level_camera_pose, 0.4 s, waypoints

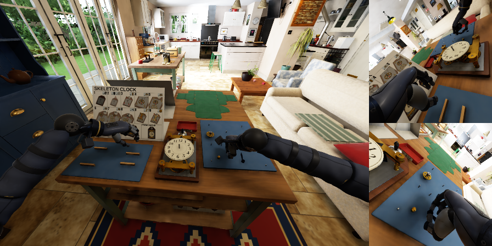R 209 469 385, 0 100 0, 4 0 100, 3, tips 19 34 106, 18 58 108, 6 45 63, -10 43 56, -22 41 51. L -240 402 398, 20 97 17, -74 26 -62, 25, tips 15 -27 124, 24 -67 125, 6 -67 125, -10 -41 66, -22 -39 60. Base. Camera 513, 0 60 80, 100 0 0
R552617346500600500504500600003t500500500i500500500m500500500r500500500l500500500 L440600350520597517426526438025t500500500i500500500m500500500r500500500l500500500 B500500500

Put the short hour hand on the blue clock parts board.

R554627346500600500504500600000t500514492i504483489m500499500l501499501 L440600350520597517426526438026i499500500
